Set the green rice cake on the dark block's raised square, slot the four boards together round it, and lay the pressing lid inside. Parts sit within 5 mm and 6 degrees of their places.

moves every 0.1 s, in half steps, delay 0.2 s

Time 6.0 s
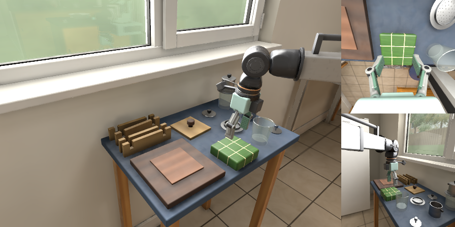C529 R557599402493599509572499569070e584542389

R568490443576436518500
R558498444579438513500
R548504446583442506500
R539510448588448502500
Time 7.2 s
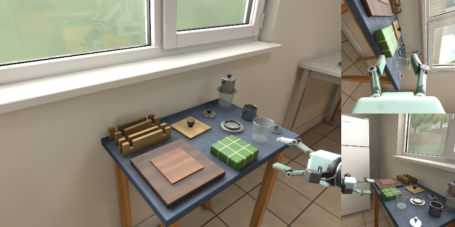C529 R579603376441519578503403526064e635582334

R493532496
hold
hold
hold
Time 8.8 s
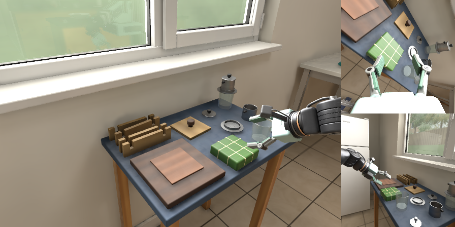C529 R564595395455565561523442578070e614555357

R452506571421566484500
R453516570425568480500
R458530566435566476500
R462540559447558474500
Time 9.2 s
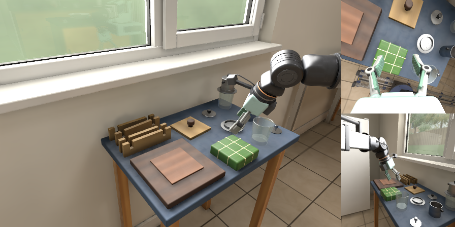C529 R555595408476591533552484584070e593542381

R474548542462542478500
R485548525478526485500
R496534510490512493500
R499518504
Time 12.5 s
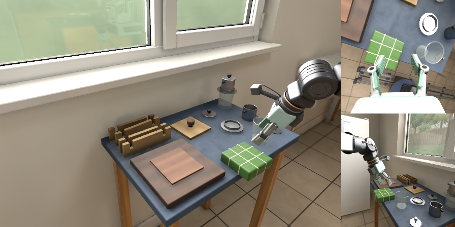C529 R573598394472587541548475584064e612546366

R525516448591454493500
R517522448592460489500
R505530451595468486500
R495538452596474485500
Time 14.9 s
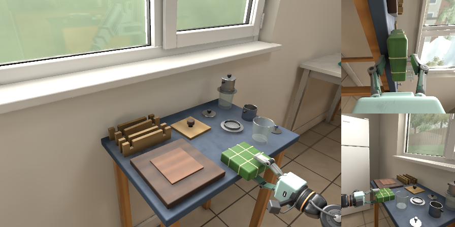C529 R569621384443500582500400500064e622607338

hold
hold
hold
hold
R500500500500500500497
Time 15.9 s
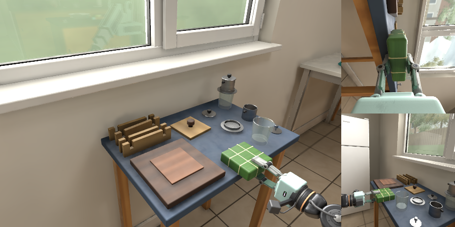C529 R569621384443500582500400500036e622607338

R484446498
R452454496501500501500
R421458493500500500500
R393464492494500497500
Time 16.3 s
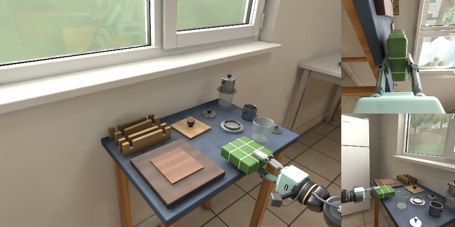C529 R568614384443501582499400501036e622600338

R377468491489500491500
R371470491483498488500
R369472488480498485500
R369472488478498485500
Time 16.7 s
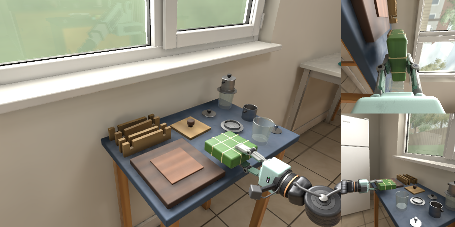C529 R551608383443506582497400505036e606594337

R372474488476498484500
R381476489478498485500
R397480491479498487500
R421484493485498490500
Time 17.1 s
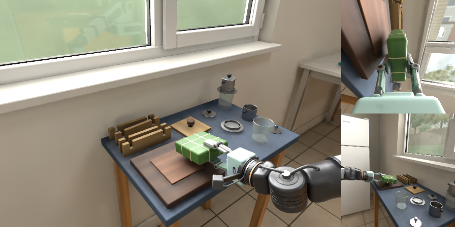C529 R528603380444523580487403519036e584583336

R444488493487498493500
R469494497
hold
hold
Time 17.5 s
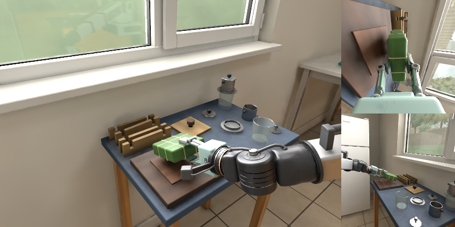C529 R513601379446537576479407530036e568574336

hold
R503508500
R501518499
R501526499
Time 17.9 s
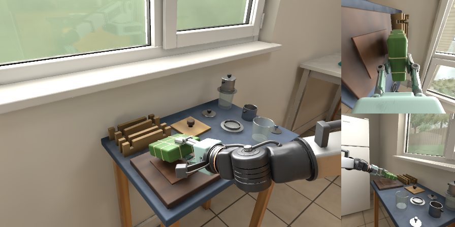C529 R511601379446538575478407531036e566574337

R501524499503500500500
R501516499
hold
hold
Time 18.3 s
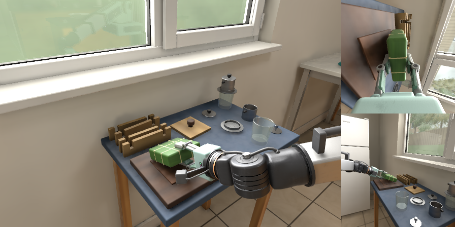C529 R511605379446538575478407531036e566577337

hold
R501502501500500500524
hold
hold
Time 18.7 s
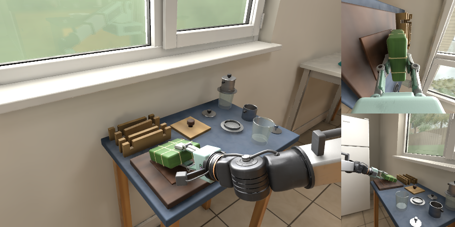C529 R511606379446537575478407530036e566578336

hold
R501498499499500499500
R503502494486500491500
R507504490475500483500
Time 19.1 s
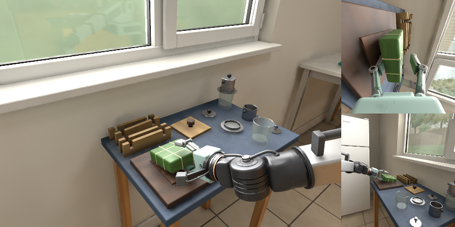C529 R512606379446537575478407530060e567579337

R512508486465500475500
R513510482462500472500
R513512482468500478500
R512512480476500484500
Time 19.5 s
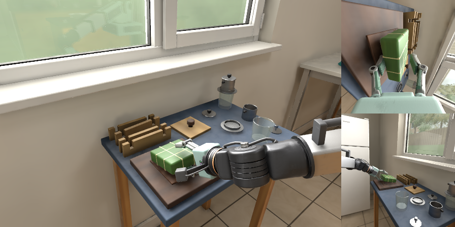C529 R513607377451553569469415543060e566573338

R515506478486500491500
R517496475
R519484473
R519478476
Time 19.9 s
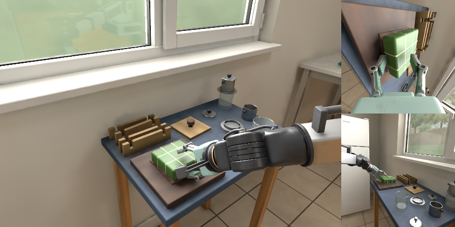C529 R515609374456566561461425554060e564567340

R512482483
hold
hold
hold
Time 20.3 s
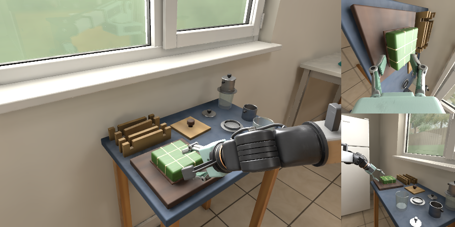C529 R518606370456566561461425554060e567564336

R504476513497500497500
R509454530493500496464
R520438570486500491500
R529440602479500484500
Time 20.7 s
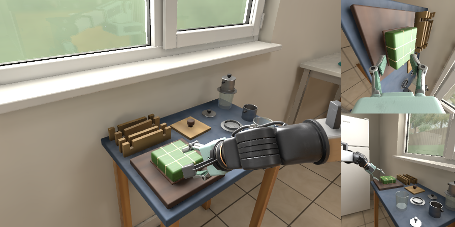C529 R518604371457567560461426555060e567563336

R537450631473498481500
R541462644472498480500
R544472649473498481500
R544482652473500481500
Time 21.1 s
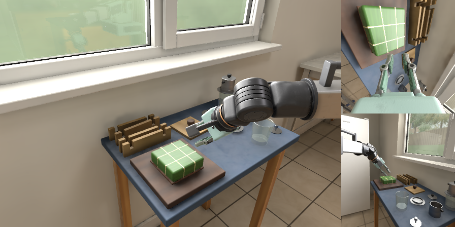C529 R523594389464578551454437563024e568550354

R544486652475500483500
R544492652476500484500
R544494652480500485500
R544496652482500487500
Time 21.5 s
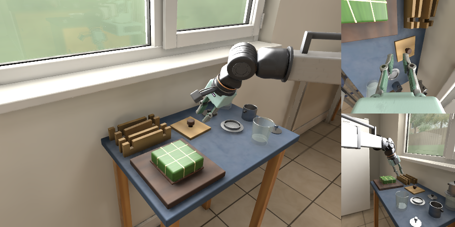C529 R531591415473589537448454572024e570541383

R540498642487500490500
R536500629
R528502598
R521502571
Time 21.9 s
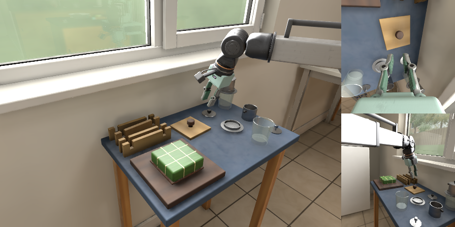C529 R538590441479594528444465576024e572537412

R511502540500500500500
hold
hold
hold
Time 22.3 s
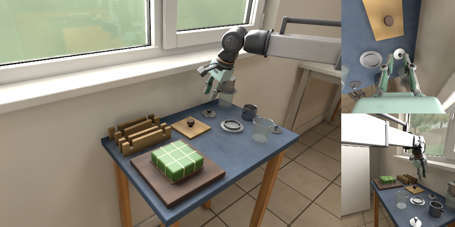C529 R541591453480594527444466576024e574537425

B501500500
B507499500
B517499500
B530500500
B541500500
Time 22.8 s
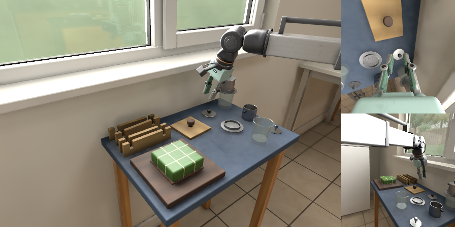C529 R539590452480594527444466576024e573537425

B551500499
B558500499
B562500499
R500500500 B564500500
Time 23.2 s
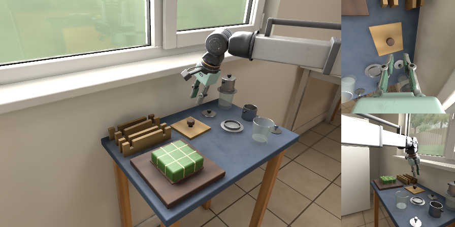C529 R525591441480594527444466576024e560537415

B564499500
B562499500
B557500499
B549501499
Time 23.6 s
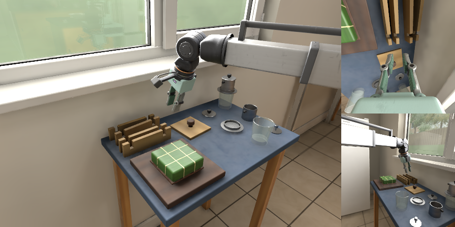C529 R502591425480594527444466576024e538537399

B539500499
B528499500
B516500500
hold
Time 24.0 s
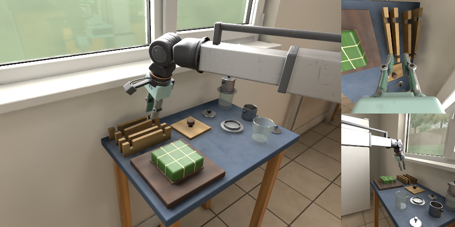C529 R486590413480594528445466576024e521537386

hold
hold
hold
hold
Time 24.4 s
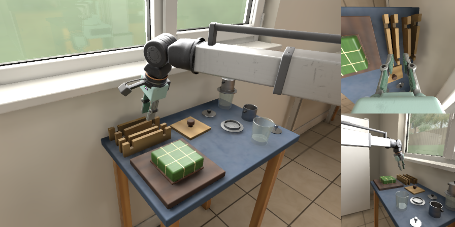C529 R485590412480594528445466576024e518537384

hold
R501522496
R504544493
R504568490
R504576490
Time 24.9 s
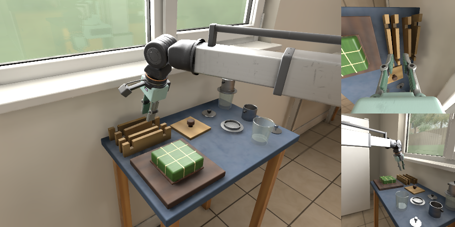C529 R485592412480594528445466576024e518538384

R503568494500498500500
R501552496
R501528499
hold
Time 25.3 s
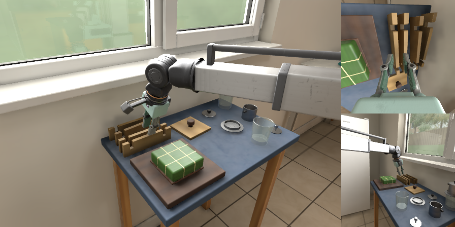C529 R485604410480594528444466576024e518548382

R500502500
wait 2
R499510504
R496520507
R494524508
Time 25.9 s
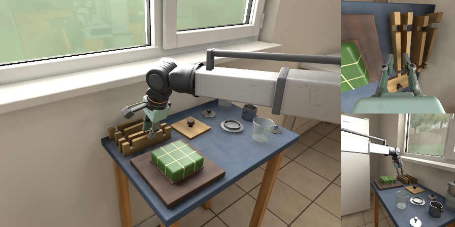C529 R485607410480594527444466575024e519551382

R496520507
hold
hold
hold
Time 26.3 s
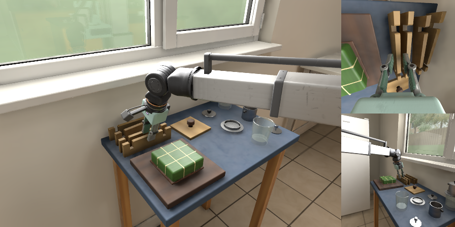C529 R485610411480594527444466575024e518554383

R500500500500500500476
hold
hold
hold
hold
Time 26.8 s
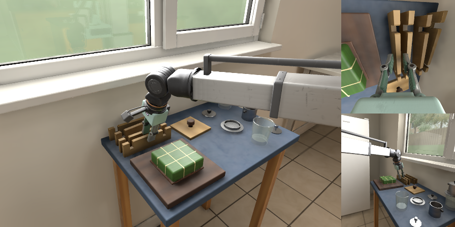C529 R485611412480594527444466575022e518555384

hold
R500502500
hold
hold
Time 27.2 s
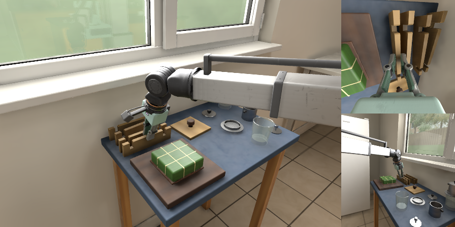C529 R485611412480594527444466575012e518555384

R509478492
R520452481499500499500
R546426458494502497500
R569416436490502493500
R588418421485502490500
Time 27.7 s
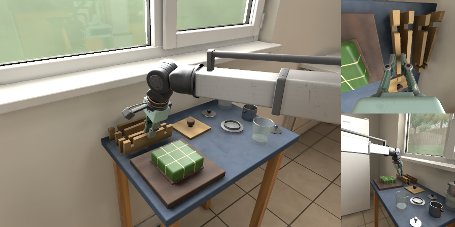C529 R487606410480594527444467576011e519552383

R596424410482500487500
R599432401479500484500
R598440397478500483500
R590452394475500483500
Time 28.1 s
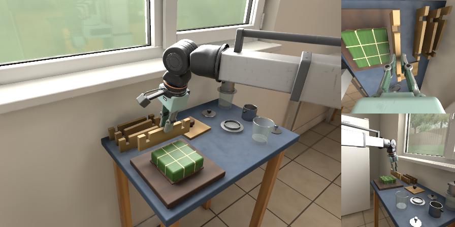C529 R502592396486597519443477579011e530538375

R577466398475502483500
R553492410480502485500
R530518427485502490500
R508554448490500493500
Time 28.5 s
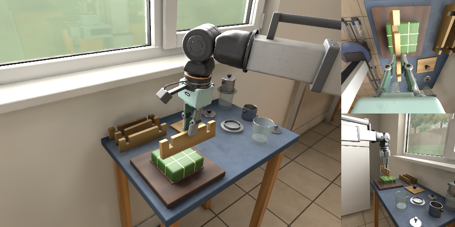C529 R517584378496600505442493581011e541529365

R495576466
R490578484
R493562493
R496536499
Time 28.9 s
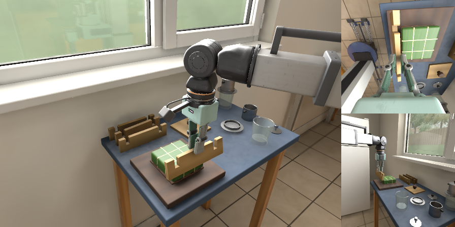C529 R519593369500600500442500581011e542535359

R499516499
hold
hold
hold
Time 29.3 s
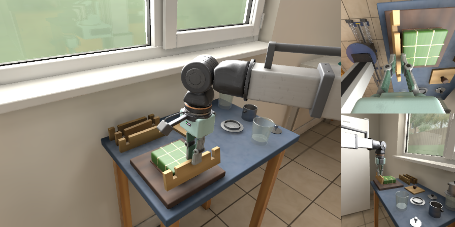C529 R518600369500600500442500581011e541542358

R501510501
R500520503
R499528504
R499526504
R497518506
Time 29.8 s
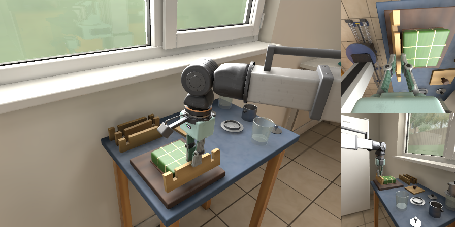C529 R518602369500600500442500581011e541543358

R497512506
hold
R499502501
hold
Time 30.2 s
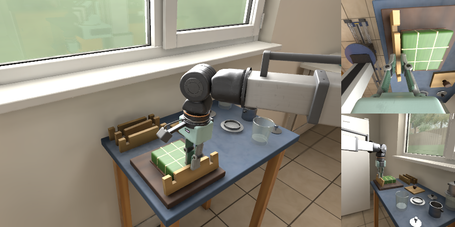C529 R518605370500600500442500581011e540546359

hold
R500500500500500500513
hold
hold
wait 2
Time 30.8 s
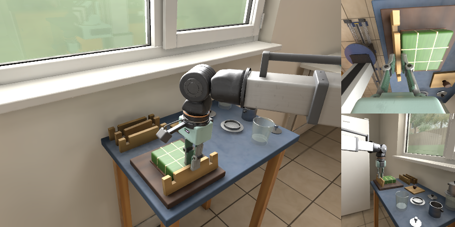C529 R518605370500600500442500581023e540547359

hold
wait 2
R497482503
R493466510
R475460532
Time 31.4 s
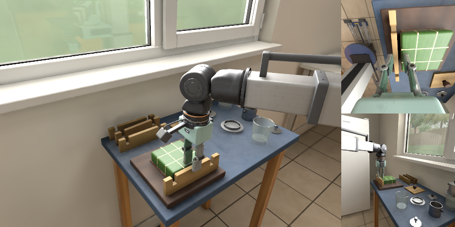C529 R518605370500600500442500581025e540547359

R457468556
R435484585
R420498605500498500500
R413510614
